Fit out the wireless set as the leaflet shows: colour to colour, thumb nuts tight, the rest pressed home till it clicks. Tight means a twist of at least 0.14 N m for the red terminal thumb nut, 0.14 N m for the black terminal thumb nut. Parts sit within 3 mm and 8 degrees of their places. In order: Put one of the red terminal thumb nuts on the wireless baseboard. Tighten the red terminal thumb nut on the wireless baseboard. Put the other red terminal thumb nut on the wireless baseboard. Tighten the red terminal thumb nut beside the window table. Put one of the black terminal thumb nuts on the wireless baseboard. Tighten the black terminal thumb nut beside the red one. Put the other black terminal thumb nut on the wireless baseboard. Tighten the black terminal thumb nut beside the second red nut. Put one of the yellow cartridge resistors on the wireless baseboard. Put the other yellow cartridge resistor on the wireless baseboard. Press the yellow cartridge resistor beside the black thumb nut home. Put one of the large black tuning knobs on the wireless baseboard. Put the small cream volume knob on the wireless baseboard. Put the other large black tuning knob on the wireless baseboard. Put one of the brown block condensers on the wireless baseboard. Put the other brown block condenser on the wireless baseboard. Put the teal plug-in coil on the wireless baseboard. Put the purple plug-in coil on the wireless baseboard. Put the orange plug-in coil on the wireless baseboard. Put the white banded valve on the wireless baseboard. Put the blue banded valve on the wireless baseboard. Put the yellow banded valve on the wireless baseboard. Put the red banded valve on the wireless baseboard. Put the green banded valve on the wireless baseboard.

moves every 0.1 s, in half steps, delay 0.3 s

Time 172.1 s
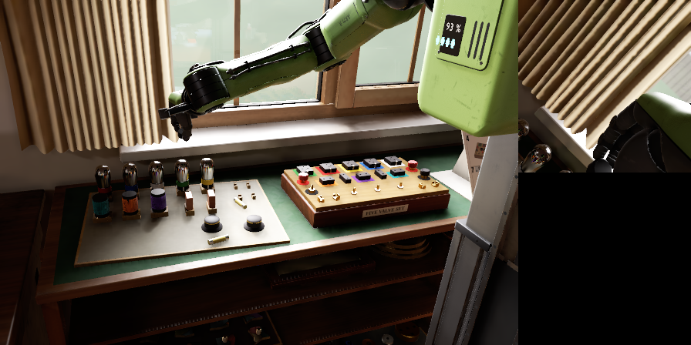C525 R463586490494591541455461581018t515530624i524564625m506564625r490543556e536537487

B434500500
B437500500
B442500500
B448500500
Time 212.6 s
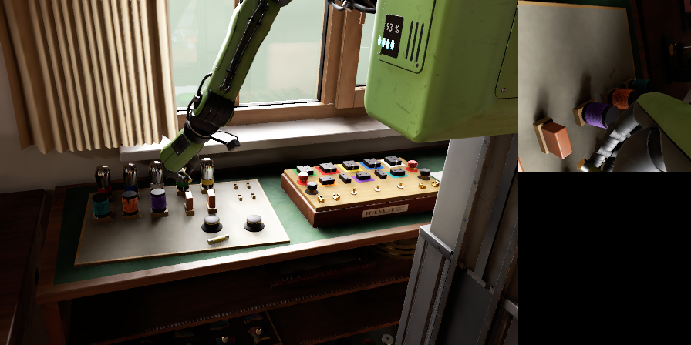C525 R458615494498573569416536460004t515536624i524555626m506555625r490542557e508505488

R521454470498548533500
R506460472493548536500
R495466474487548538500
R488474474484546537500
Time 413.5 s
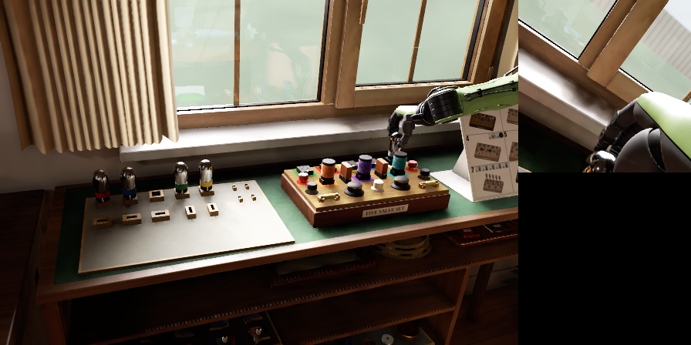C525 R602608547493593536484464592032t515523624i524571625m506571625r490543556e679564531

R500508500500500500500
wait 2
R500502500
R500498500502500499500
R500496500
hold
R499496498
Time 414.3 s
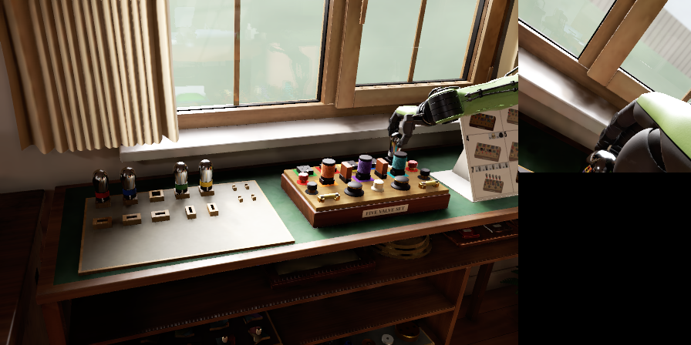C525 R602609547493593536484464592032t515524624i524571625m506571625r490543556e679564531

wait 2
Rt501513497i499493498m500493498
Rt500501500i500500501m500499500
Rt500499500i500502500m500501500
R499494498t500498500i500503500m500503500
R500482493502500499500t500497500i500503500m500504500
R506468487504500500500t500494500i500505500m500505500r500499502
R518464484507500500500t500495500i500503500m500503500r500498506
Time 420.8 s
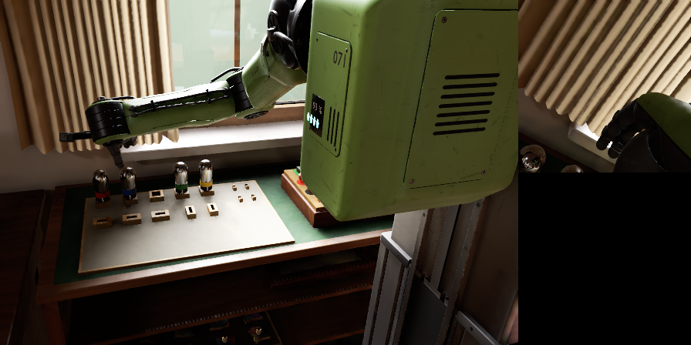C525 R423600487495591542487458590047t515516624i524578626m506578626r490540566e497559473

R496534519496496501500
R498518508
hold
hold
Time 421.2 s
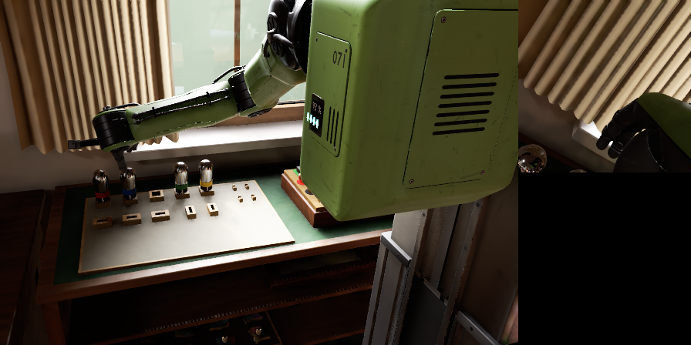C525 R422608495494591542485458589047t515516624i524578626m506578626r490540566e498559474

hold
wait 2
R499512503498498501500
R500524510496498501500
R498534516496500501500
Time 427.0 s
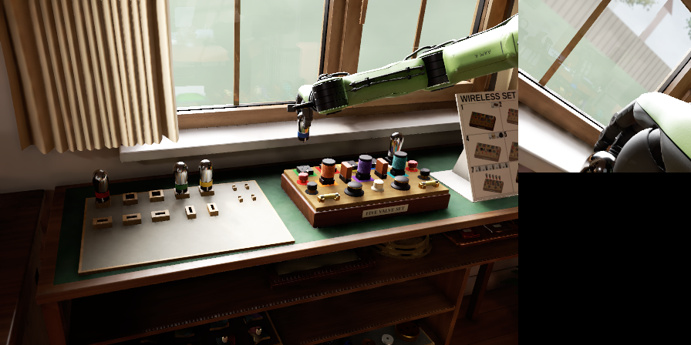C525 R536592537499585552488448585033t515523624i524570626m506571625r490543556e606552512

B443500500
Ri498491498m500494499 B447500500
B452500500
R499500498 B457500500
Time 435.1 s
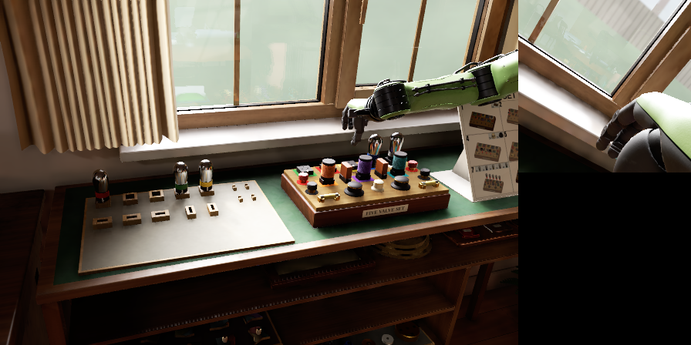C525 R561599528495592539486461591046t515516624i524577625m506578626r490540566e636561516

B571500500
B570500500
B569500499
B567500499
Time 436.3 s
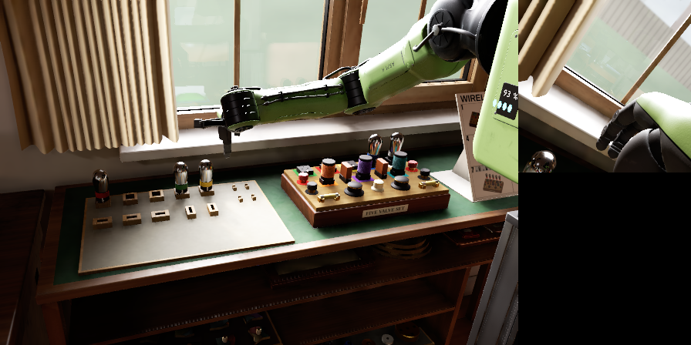C525 R480600504495592539486461591046t515516624i524577625m506578626r490540566e555561491

B515500500
B507500500
hold
hold
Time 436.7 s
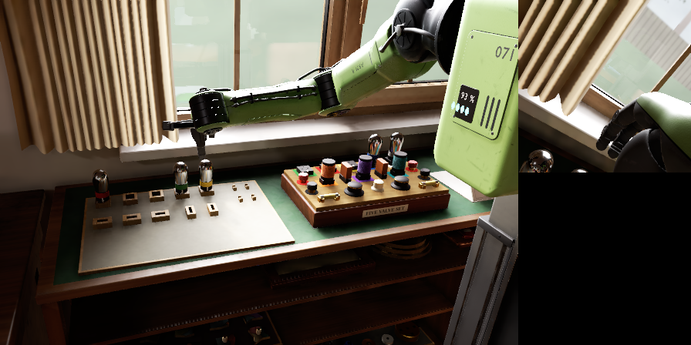C525 R467600500495592539486461591046t515516624i524577625m506578626r490540566e542561487

hold
hold
R504504512504500499500t500499500i500501500
R511510529507500500500
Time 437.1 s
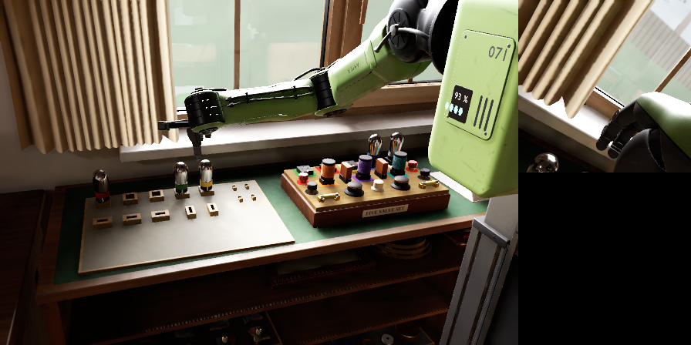C525 R466599500495592539487461591046t515516624i524577625m506578626r490540566e540561487

R517528542507498500500i500501500
R518544546504496499500
R511544536500494500500
R505534521498496501500
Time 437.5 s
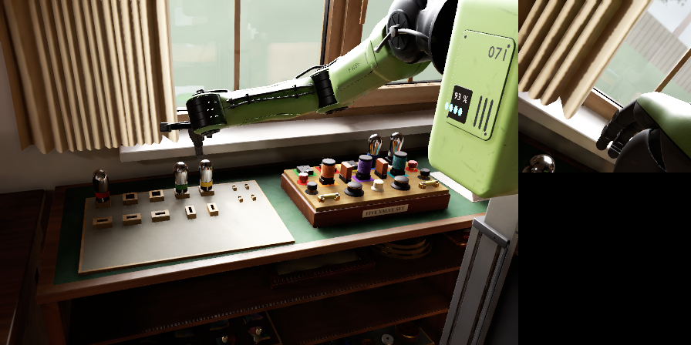C525 R466601503495591541486459590047t515515624i524578625m506578626r490540566e541560488

R501518509498498501500
R501506502
hold
hold
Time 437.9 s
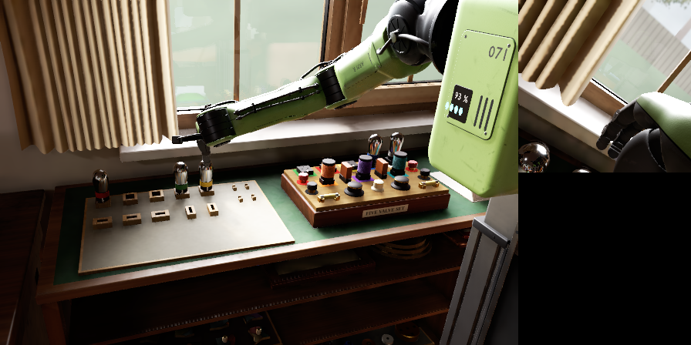C525 R469609511494590542484457589047t515515624i524578625m506578626r490540566e545558490

R498512504498500501500
R498524511496500501500
R498534514493498500500
R497538517493498500500t500505500i500496500m500495500
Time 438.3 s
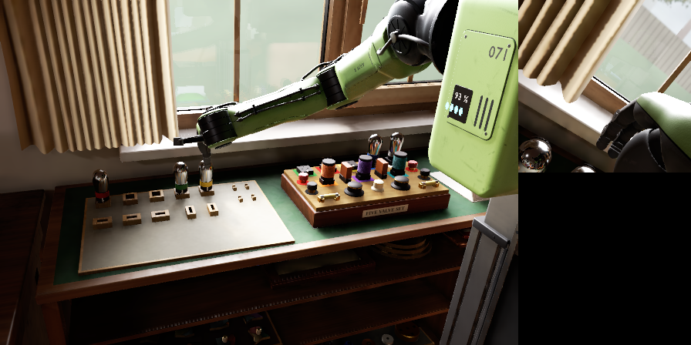C525 R469610511493591542483458589047t515515624i524578625m506578626r490540566e545558490

R498530514t500511500i500489500m500494500
R499520508496498501500m500494500
R500510503t500504500i500495500m500494500
Rm500498499
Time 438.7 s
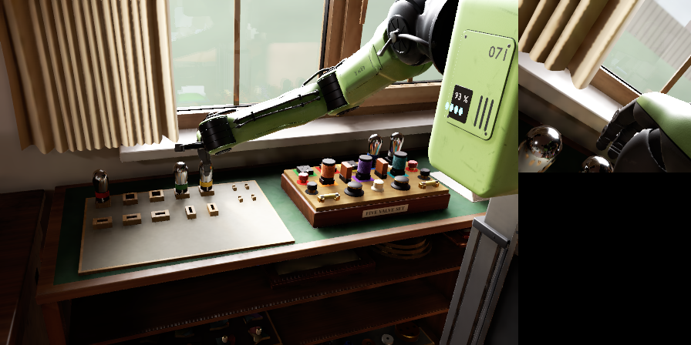C525 R468618514493592537483462591043t515517625i524576625m506575626r490540566e546561489

Rt501507498i499495499m500495498r500500499
Rt502513497i499492498m500493497r500500497
Rt502514497m500492498
Rr500500497
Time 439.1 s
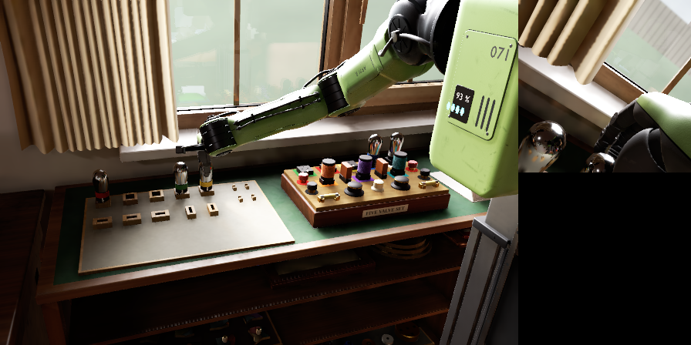C525 R468619515492593536482463591035t515522625i524571626m506573626r490540566e546562488

Rr500500497
Ri498492498
R500500500r500500497
R500492500502500499500
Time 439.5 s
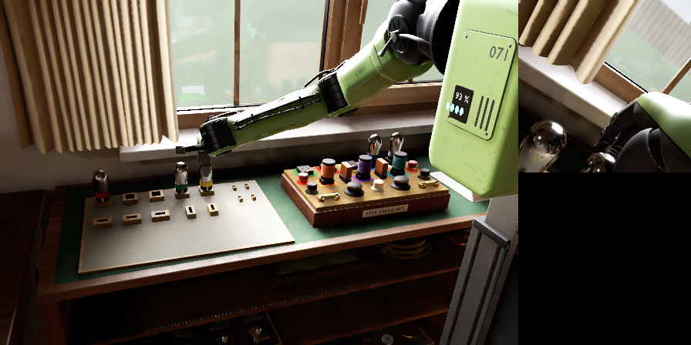C525 R468620515492593536482463591033t515523624i524571625m506572625r490540562e546562488

R500480500504502499500r500501497
R500468500507502500500
R500460497509502499500
R500444497512504496500t501514497m500494498r500501499
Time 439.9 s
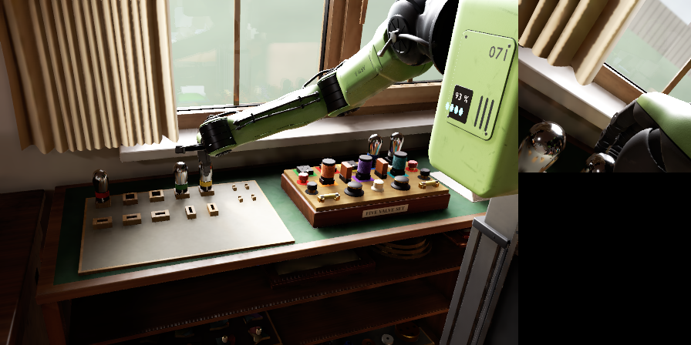C525 R468619515493593537482462591033t515522624i524570625m506571625r490540559e546562488

R498426497515508497500
R495412496518508497500
R496408498518508497500r500501499
R498420497515508497500
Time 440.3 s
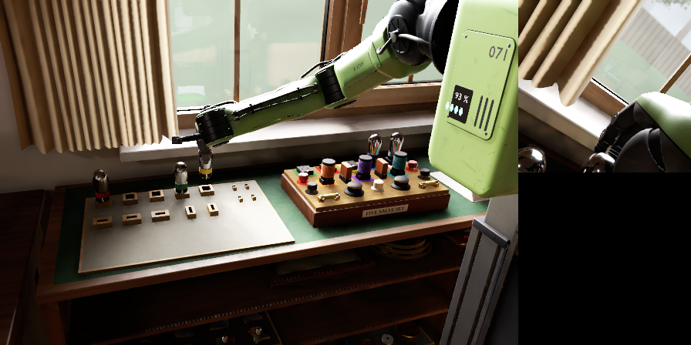C525 R468608515495589544484455588033t515522624i524570625m506571625r490542557e545558490

R499440496509508499500
R500468497504504499500
hold
R501498502
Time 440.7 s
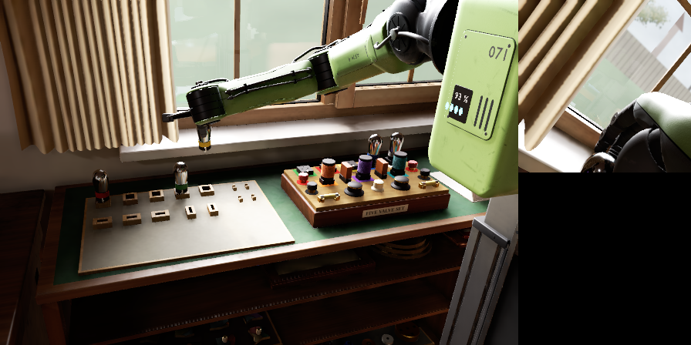C525 R467590514499584554488446583033t515522624i524570625m506571625r490543556e540551492

hold
hold
R502500499500500500500
B498500500
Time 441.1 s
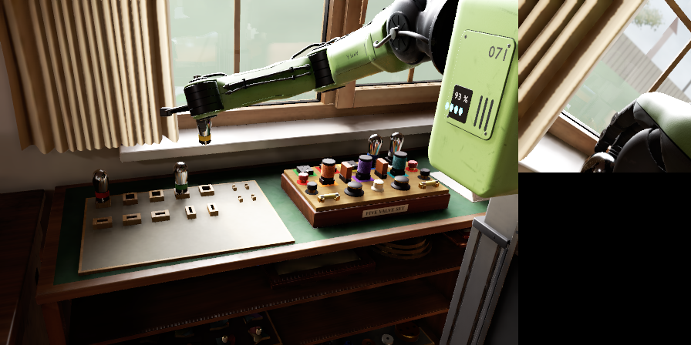C525 R467587514500583555489445583033t515522624i524570625m506571625r490543556e539550493

B492500500
B483500500
B474500501
B466500501
B459500501
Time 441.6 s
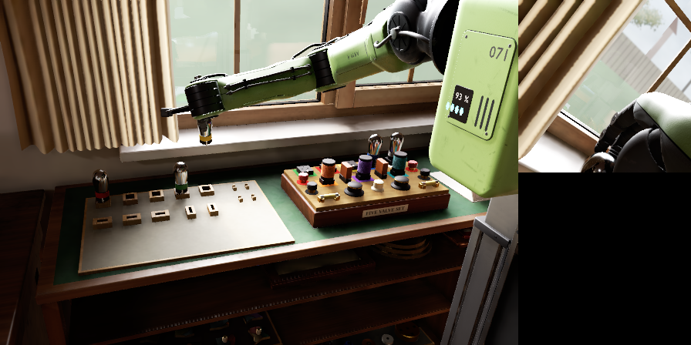C525 R468588514501583556489445583033t515522624i524570625m506571625r490543556e540549493

B452500502
Rt500514497 B445500502
R503498501 B440500502
B436500502
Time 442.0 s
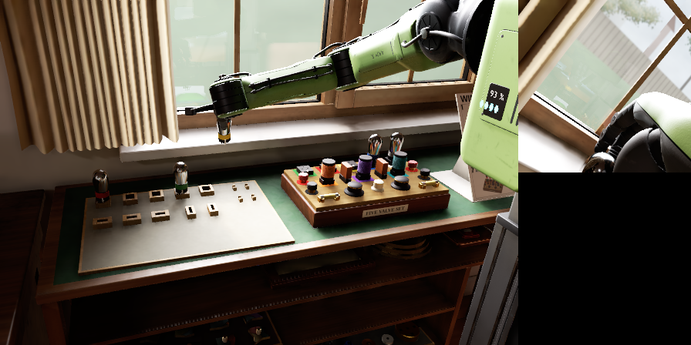C525 R482587518500583556489445583033t515522624i524570625m506571625r490543556e554549497

B433500502
B431500502
B430500503
B431500503
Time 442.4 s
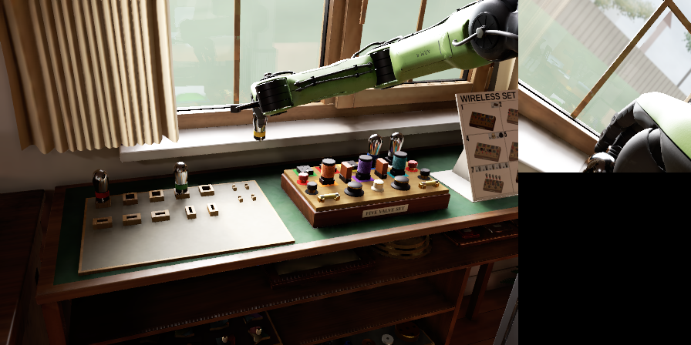C525 R506587525500583556489445583033t514522624i524570625m506571625r490543556e578549504

B433500502
B436500502
B439500502
B444500502
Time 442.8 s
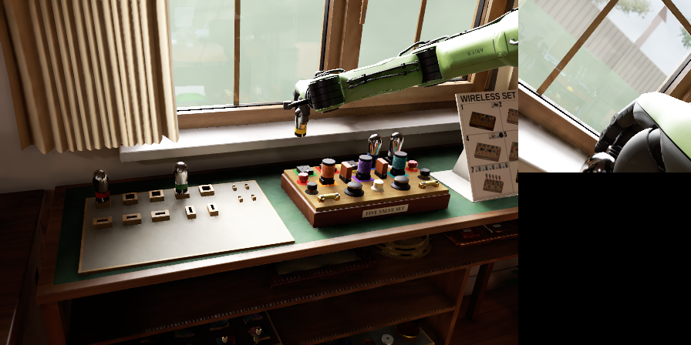C525 R534587534499583556488445583033t514522624i524570625m506571625r490543556e606549513

B450500502
B457500501
B465500501
B473500501
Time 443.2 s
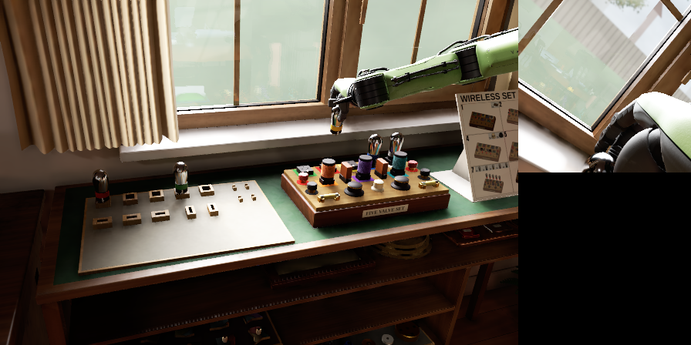C525 R559587541499583555488445583033t514522624i524570625m506571625r490543556e631549521

B481500501
B490500500
hold
hold
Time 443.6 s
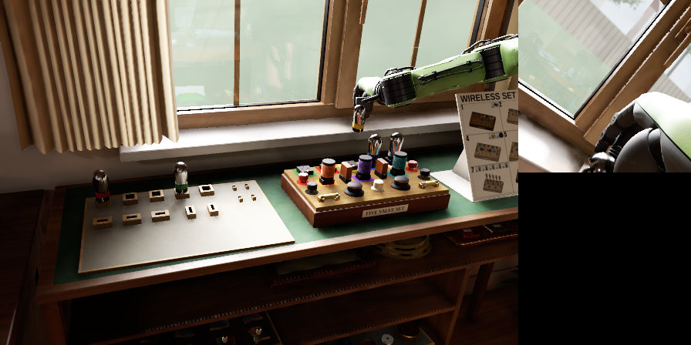C525 R574587546499583555487445582033t514522624i524570625m506571625r490543556e646549526

hold
hold
hold
R493500490496498501500
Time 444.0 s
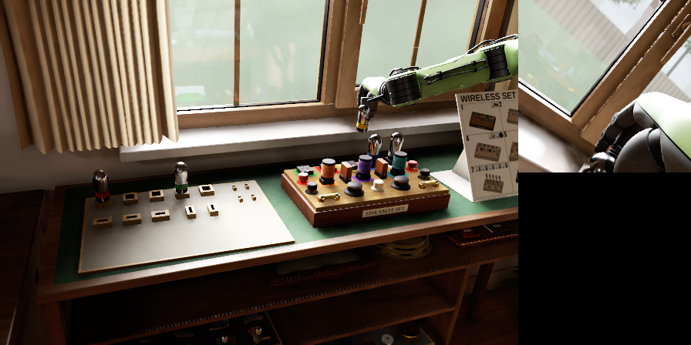C525 R576587546499583556487445582033t514522624i524570625m506571625r490543556e648549526

R481506479491494501500
R473520467485492503500
R470536462479490502500
R475554469478492500500
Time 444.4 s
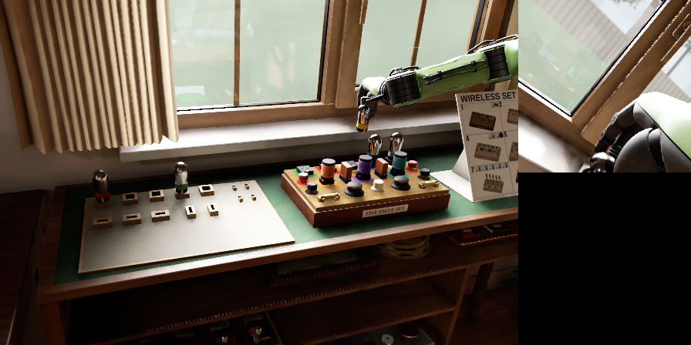C525 R575588546499584554487446583033t514522624i524570625m506571625r490543556e648550526

R483564478480494499500
R491554489487496499500
R497536495493498500500
R501516497
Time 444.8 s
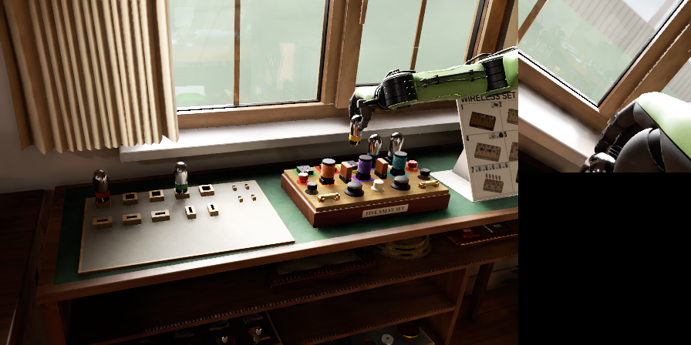C525 R569595538495591542482458589033t514522624i524570625m506571625r490543556e646558521

hold
R499500498
hold
R500500500500500500500
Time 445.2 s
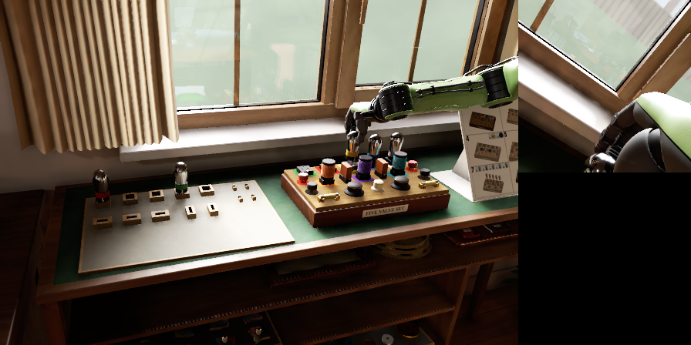C525 R568604537495593536480464591033t514522624i524570625m506571625r490543556e647563519

R500502500498502501500
R499504503498504501500t502514497i500493499
R499508503498504501500
R501508502
R501508502
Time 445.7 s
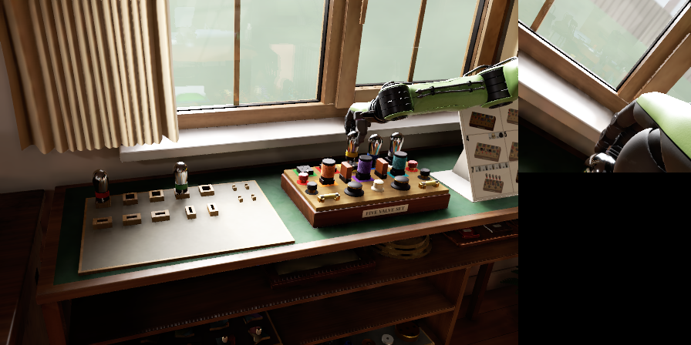C525 R568604537495593535481464591033t514522624i524570625m506571625r490543556e647563518

R501508502500500500500
R500506500
R500502500500500500500
hold
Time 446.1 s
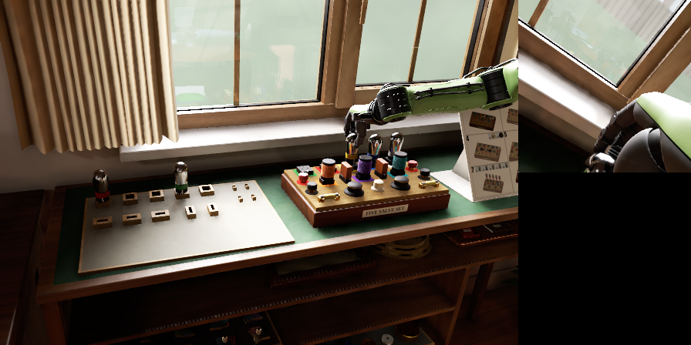C525 R568606537495594534483465592033t515522624i525570626m506571625r490543556e647564518

hold
R500504500500500500500t502521494i498489497m499491497
R500508500t503525493i498488497m499489497
R500508500500500500500t503527492i498486496m499487496
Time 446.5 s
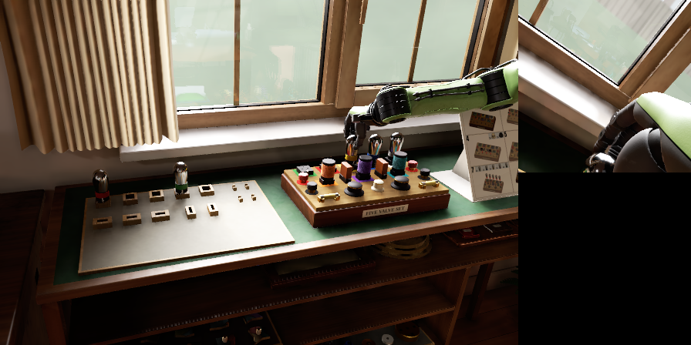C525 R568607537495594534483466592033t515522624i525570626m506571625r490543556e647564518

R501510502498500501500
R502512503
R502512503
R501512504
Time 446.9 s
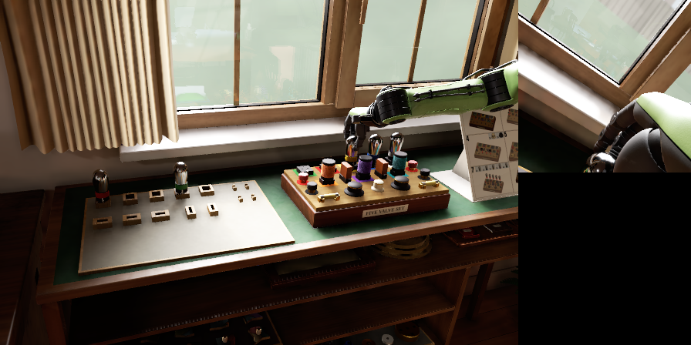C525 R568608537494594533482466593032t515523624i525569625m505571625r490543556e647565517

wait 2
R501506504501500497500
R501500504
R501498504
hold
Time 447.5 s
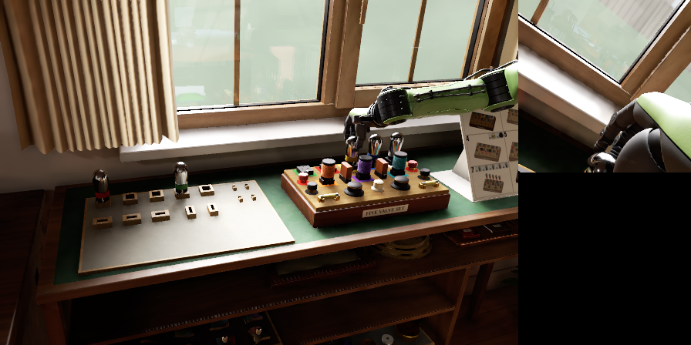C525 R568608537494594533483467593031t515523624i525569625m505571625r490543556e647565517

R502498503m501489497
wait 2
Rt502521495i498490498m500492498
R499498503501500502500t500507498i499497499m500497499
Rt500499500i500501500m500501500
R501498502500500500500t500498500i500502500m500502500
R501490497502500499500t500498500i500504500m500504500
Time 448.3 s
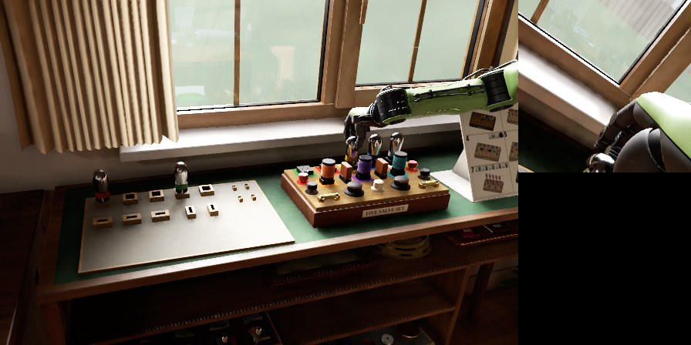C525 R568608537495594533482466592032t515522624i525569625m506570625r490543556e647565517

R502478492t500498500i500505500m500505500
R507466486506502501500t500496500i500506500m500505500r500498504
R516462485507502503500t500497500i499504500r500497506
R526474488507502500500t500499500r500497507
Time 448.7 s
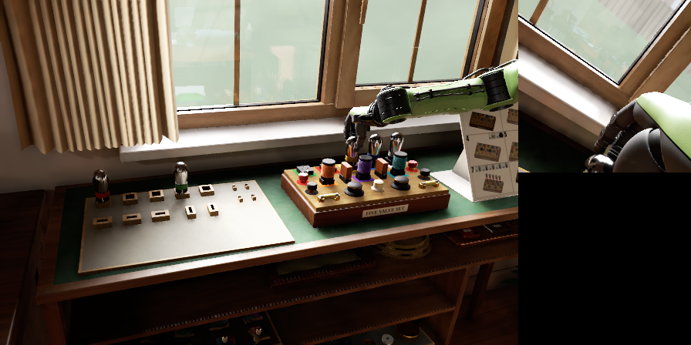C525 R568607537495594534482466592038t515519625i525571625m506572625r490543556e647564518

R533488492509502499500r500499506
R525496498
R509500499
hold
